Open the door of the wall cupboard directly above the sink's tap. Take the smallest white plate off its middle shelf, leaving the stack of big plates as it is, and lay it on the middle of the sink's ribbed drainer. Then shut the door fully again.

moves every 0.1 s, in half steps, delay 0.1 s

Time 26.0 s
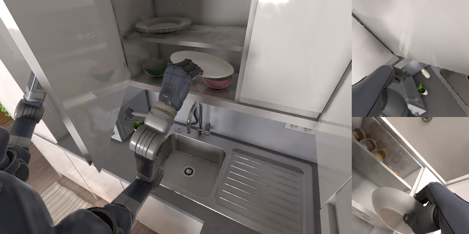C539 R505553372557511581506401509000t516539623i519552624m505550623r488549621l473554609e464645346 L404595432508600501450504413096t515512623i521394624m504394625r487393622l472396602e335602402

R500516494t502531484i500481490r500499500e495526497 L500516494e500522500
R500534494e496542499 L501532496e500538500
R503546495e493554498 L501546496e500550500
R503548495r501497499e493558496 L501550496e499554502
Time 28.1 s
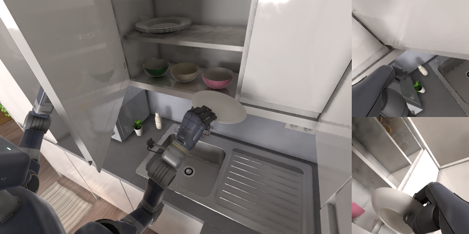C539 R519593368571515568511401510000t515539623i520552624m505551623r488549622l474555609e460684330 L405611432507600500450504413096t515512623i521394624m504394625r487393622l472396602e335617402

R564594498499514502500
R566590501499512502500
R567592505499510502500
R570594509497508503500
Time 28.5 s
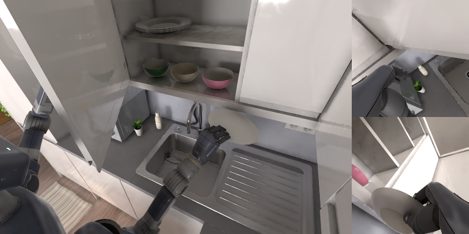C539 R534614369578519560515402511000t515539623i520552624m505551623r488549622l474555609e455696315 L404611432508600501450504413096t515512623i521394624m504394625r487393622l472396602e335617402

R571594511497508505500
R571594511499508504500
R569594513499506502500
R569594513499506502500
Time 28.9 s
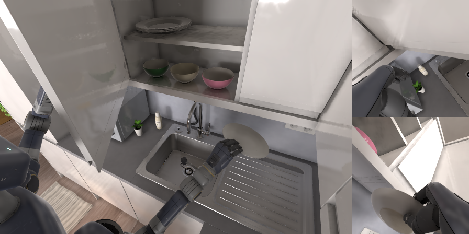C539 R547633371580523555519403513000t515539623i520552624m505551623r488549622l474555609e454700307 L405611432508600501450504413096t515512623i521394624m504394625r487393622l472396602e335617402

R571596512499506502500
R570598515499504504500
R569598513499502504500
R567598512497500503500
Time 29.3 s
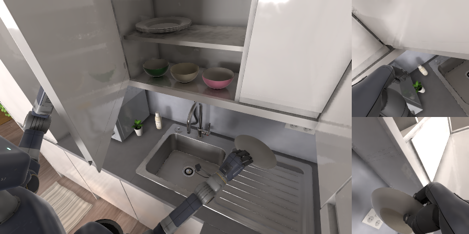C539 R563656375582527551523404514000t515539623i520552624m505551623r488549622l474555609e459700304 L404611432508600501450504413096t515512623i521394624m504394625r487393622l472396602e335617402

R568600507497500503500
R564598506497498503500m500495498r500498499l500498499
R553590505497496503500
R546588501492494502500
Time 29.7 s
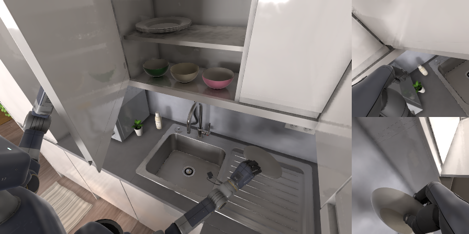C539 R580682379580532550527405517000t515539623i520552624m504551623r488549622l474554609e469698303 L405611432508600501450504413096t515512623i521394624m504394625r487393622l472396602e335617402

R541598498487490499500
R534600495486490502500
R519588495489494505500
R507572496492498508500
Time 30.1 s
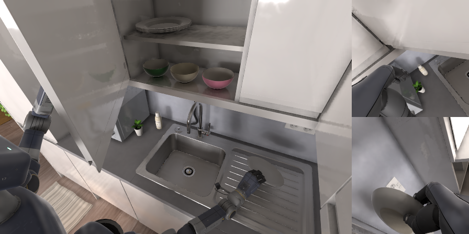C539 R589704380577538552527408527000t515539623i520552624m504550624r488549622l473554608e481693302 L405611432508600501450504413096t515512623i521394624m504394625r487393622l472396602e335618402

R499560496491500513500
R497546495489500515500
R492538494488500518500
R494536491487500520500
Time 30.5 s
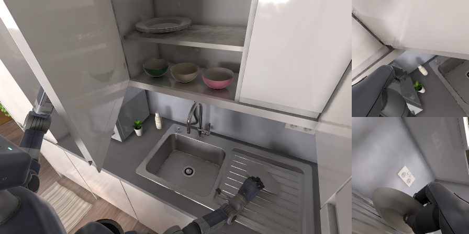C539 R590717380573547550534412533000t515539623i520552625m504551624r488549622l473554608e485690303 L405611432507600501450504413096t515512623i521394624m504394625r487393622l472396602e335618402

R494532491487500520500l499501501
R496528493488500518500
R496526493491500515500
R497520495493500512500i499484492r500499500l500499500
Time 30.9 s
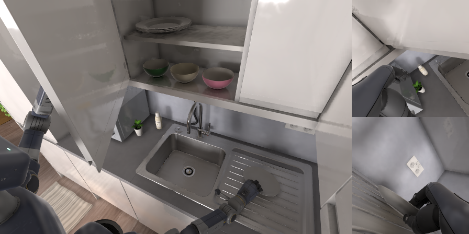C539 R588725379566561545545421541000t515538623i520551624m504551624r488549621l473554609e483692301 L404611432508600501450504413096t515512623i521394624m504394625r487393622l472396602e335618402

R497516495494500508500
R498514494495500505500
Rt502533483i498485493r500501500l500499500
hold
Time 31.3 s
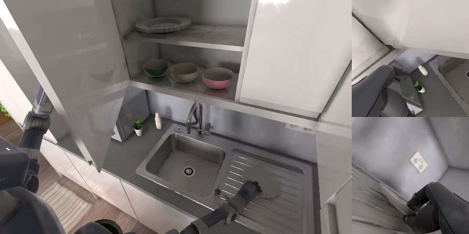C539 R588728378562566542550425544000t515537624i521552624m504553624r488549622l473553609e483692301 L404611432508600501450504413096t515512623i521394624m504394625r487393622l472396602e335618402

Ri497487494
Ri493493497m500493497r500497499l500499500
Rt501521491i496495498m500495498r500498499
R499504496t501503499i503498499m500498499r500499500l500501500
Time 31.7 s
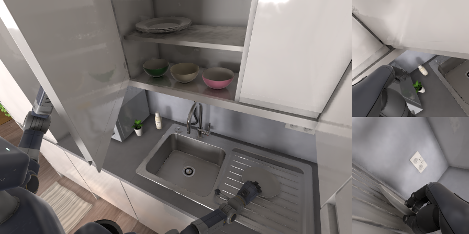C539 R588728378562566542550425544001t515537624i526552625m504553624r487550622l473553609e483692301 L404611432508600501450504413096t515512623i521394624m504394625r487393622l472396602e335618402

R501500496497500505500t501498500i504499499m501500499r500502500l500502500
Rt501497500i503501499m500502499r500503500l500504500
R498496494t500499500i501500500m500501500r500502500l500502500
R494494491t500499500i502501500m500502501r500503500l500502500
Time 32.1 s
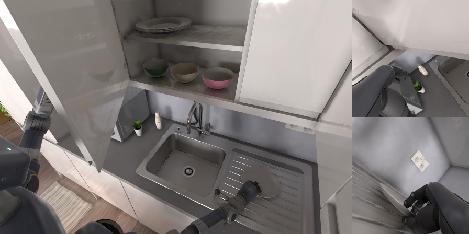C539 R587729379561567542551426545004t516534624i527553624m504554624r487551622l473554609e483692301 L405611432507600500450504413096t515512623i521394624m504394625r487393622l472396602e335617402

R489492488t499492500i500510500m500509501r500514500l499510500
R486492485t499491500i497513500m500511501l500509500
R483492484t499493500i495508501m500508501r501509500l499510500
R481496482t500492500i495507501m500507501r500507500l500508500
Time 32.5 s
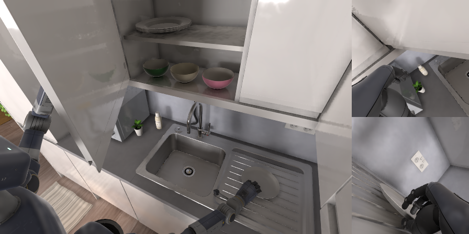C539 R585728377561568542551427545018t515528624i528561625m504562625r487562622l473562609e481694298 L404611432508600501450504413096t515512623i521394624m504394625r487393622l472396602e335617402

R480498480t500494500r500504500 L501500496
R478498481t500495500i497503500l500504500
R476498477t500491500i498506500m500506500r500506500l500506500
R470494473t500482500i499514500m500513500r500512500l500514500
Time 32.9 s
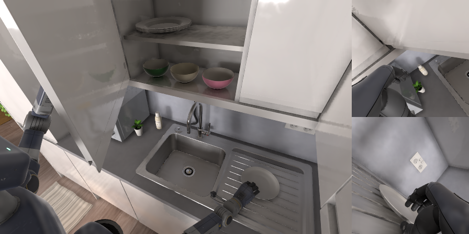C539 R581727374561568541551427545029t515523624i523568626m504568626r487568622l473570609e476698293 L404611432508600501450504413096t515512623i521394624m504394625r487393622l472396602e335618402

R465482470t500472498i499520500m500517500r500520500l500520500
R465460468t500472498m500516500
R467446469t500477497
R470438473t500497500i500503500
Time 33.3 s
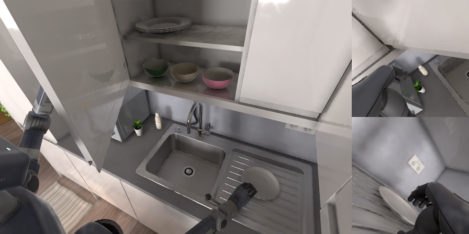C539 R573722369561568541551427545071t515499623i521586626m504585626r487587622l473590609e469702285 L404611432508600500450504413096t515512623i521394624m504394625r487393622l472396602e335618402

R473446476t500509502
R481460482t500513503
R489478488t500509501
R496490491
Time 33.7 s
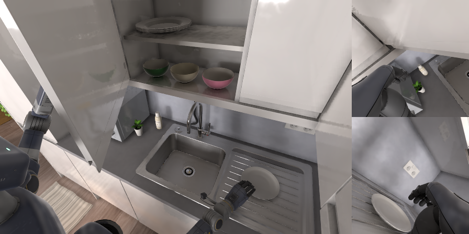C539 R567711365561568541551427545076t515498624i521589626m504589626r487589622l473591608e467702276 L404611432508600501450504413096t515512623i521394624m504394625r487393622l472396602e335618402

hold
R501500496
hold
hold
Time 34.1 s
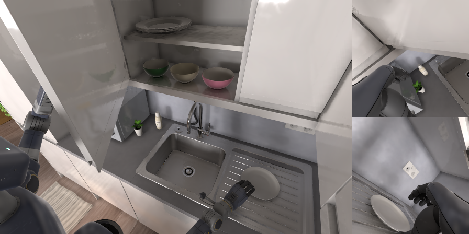C539 R566709364561568541551427545070t515504624i521589626m504589626r487589622l473591608e467703276 L404611432508600501450504413096t515512623i521394624m504394625r487393622l472396602e335618402

hold
L502492493506504490500e485508498
L504482491511508479500e467518494
L502468485517512462500e459536492
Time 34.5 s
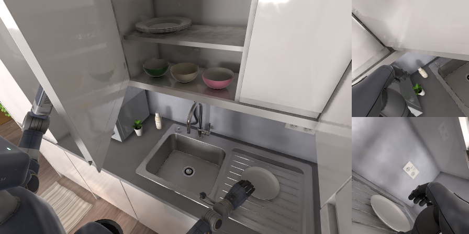C539 R566710364561568541551427545070t515504624i521589626m504589626r487589622l473591608e467702276 L405610432510599502449507414096t515512623i521394624m504394625r487393622l472396602e334618402

L503456481522516449500
L505448478526520440500
L509446477529520435500e506612498
L512446476529520435500
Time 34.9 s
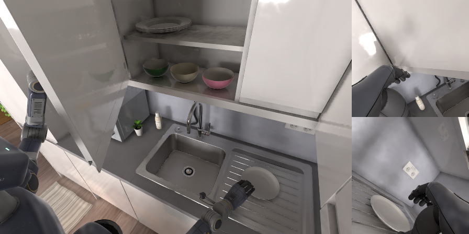C539 R566709364561568541551427545070t515504624i521589626m504589626r487589622l473591608e467702276 L407599429551584516449544426096t515512623i521394624m504394625r487393622l472396602e326630400

L518448473529520437500
L525448469531518436500
L533448467531518438500
L543452466529516445500
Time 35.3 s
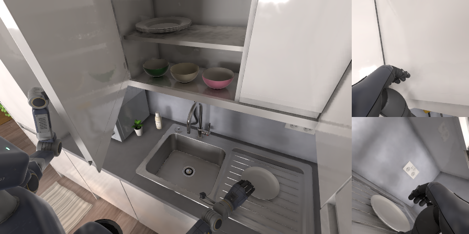C539 R566710364561568541551427545070t515504624i521589626m504589626r487589622l473591608e467702276 L412586423587546521471580447096t515512623i521394624m504394625r487393622l472396602e333654398

L550458468525514454500
L550466470522512465500
L549474473518508475500e543524491
L541480475515506486500
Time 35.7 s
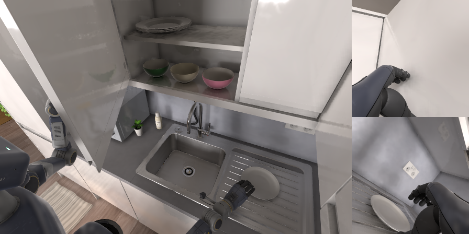C539 R566710364561568541551427545070t515504624i521589626m504589626r487589622l473591608e467702276 L422576418598513517494594465096t515512623i521394624m504394625r487393622l472396602e347668395

L537486476512506497500
L542490477510504506500
L544494480509502510500
L550498485510502514500
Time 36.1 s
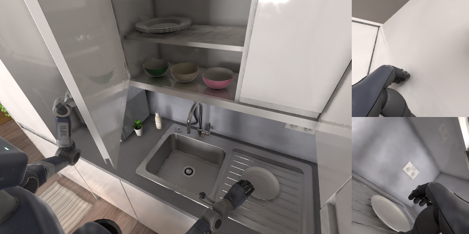C539 R566709364561568541551427545070t515504624i521589626m504589626r487589622l473591608e467702276 L429573414598508516496596473096t515512623i521394624m503393625r487393622l472396602e352667396

L551502491509498520500m502500501
L552506495507494525500m502501501
L553510497507492525500
L552512501506490523500
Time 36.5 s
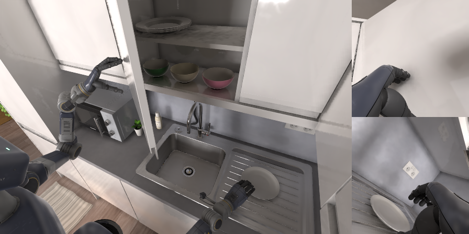C539 R566709364561568541551427545070t515504624i521589626m504589626r487589622l473591608e467702276 L438573414596519519485596478096t515512623i521394624m505393626r487393622l472396602e354660399

L550512501505488519500m499500500
L546514502505488517500
L547514504506488515500
L545514507505488511500
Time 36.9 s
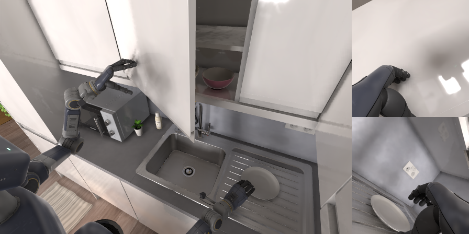C539 R566710364561568541551427545070t515504624i521589626m504589626r487589622l473591608e467702276 L450577416590534528470593480096t515512623i521394624m504394626r487393622l472396602e359653402

L545514507504488509500
L545514507504488507500
L544512509503488505500
L540510510503488505500
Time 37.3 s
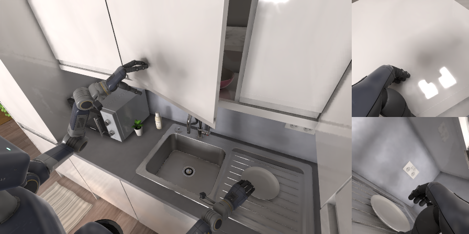C539 R566710364561568541551427545070t515504624i521589626m504589626r487589622l473591608e467702276 L460581419584539537466592480096t515512623i521394624m504394626r487393622l472396602e365650402

L538512511503490505500e520494497
L535510509501490504500e518494497
L534508510501490502500
L534510510501492504500
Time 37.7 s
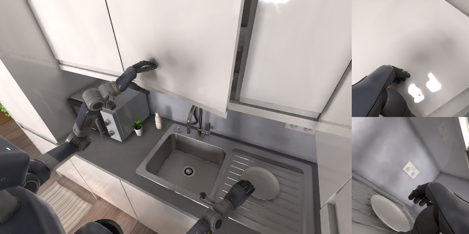C539 R566710364561568541551427545070t515504624i521589626m504589626r487589622l473591608e466702276 L467583423579541545465591479096t515512623i521394624m504394626r487393622l472396602e371648401

L532508510501492504500
L530508511501492502500
L525508510501494502500
L521506509501494502500
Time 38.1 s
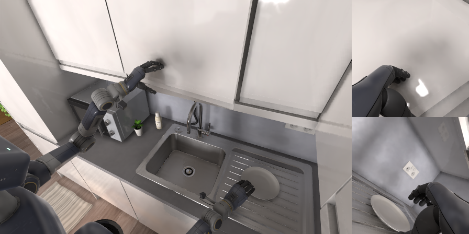C539 R566710364561568541551427545070t515504624i521589626m504589626r487589622l473591608e466702276 L474585426576543549464590477096t515512623i521394624m504394626r488393622l472396602e376647400

L519502508
L517504508501496502500
L517504508501494502500
L517504508
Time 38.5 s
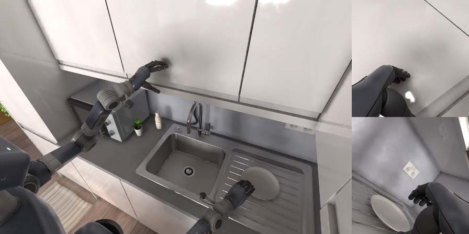C539 R566709364561568541551427545070t515504624i521589626m504589626r487589622l473591608e466702276 L477586429574544552464590476096t515512623i521394624m504394626r488393622l472396602e379647399

L514502507500496500500
L509502502
hold
hold
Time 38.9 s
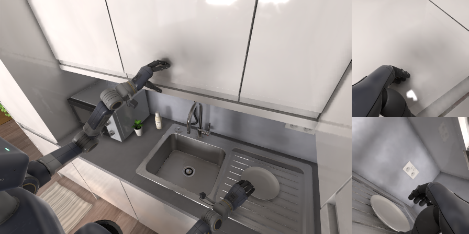C539 R566709364561568542551427545070t515504624i521589626m504589626r487589622l473591608e466702276 L479586431572543554464590475096t515512623i521394624m504394626r488395622l472396602e382646398

L496508485r499498500
L485512465
L470510440
L459512422e482524501
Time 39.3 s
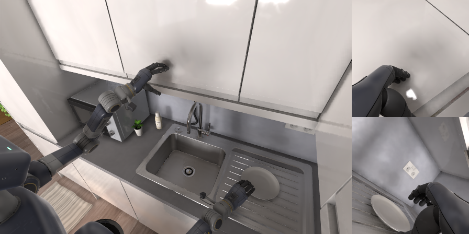C539 R567710365561568541551427545070t515504624i521589626m504589626r487589622l473591608e467702276 L477588427572544554464590475096t515512623i521394624m504394626r487393622l472396602e381648398

L458514416r500501500
L461516423
L473512443
L487508464
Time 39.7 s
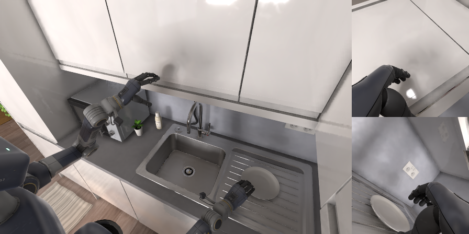C539 R566709364561568541551427545070t515504624i521589626m504589626r487589622l473591608e466703276 L469591412572543554465590475096t515512623i521394624m504394626r487393622l472396602e379654397

L495504483
L500502492
hold
hold
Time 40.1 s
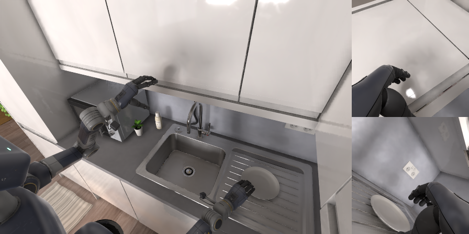C539 R566710364561568541551427545070t515504624i521589626m504589626r487589622l473591608e467702276 L467592408572544554464590474096t515512623i521394624m504394626r487394622l472396602e379655397

hold
hold
hold
hold
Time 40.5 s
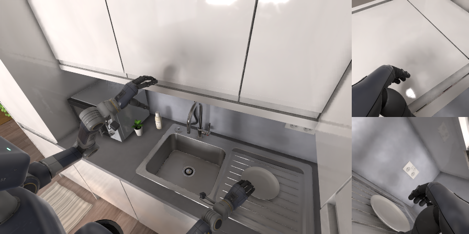C539 R566709364561568541551427545070t515504624i521589626m504589626r487589622l473591608e467703276 L467592408572544554464590474096t515512623i521394624m504394626r487394622l472396602e379655397

hold
hold
hold
hold
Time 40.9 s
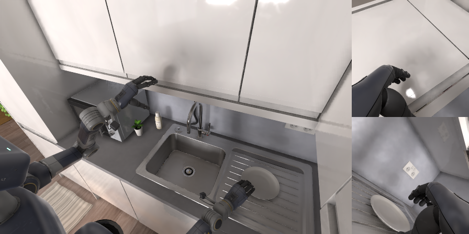C539 R566710364561568541551427545070t515504624i521589626m504589626r487589622l473591608e467703276 L467592408572544554464590474096t515512623i521394624m504394626r487394622l472396602e379655397

done
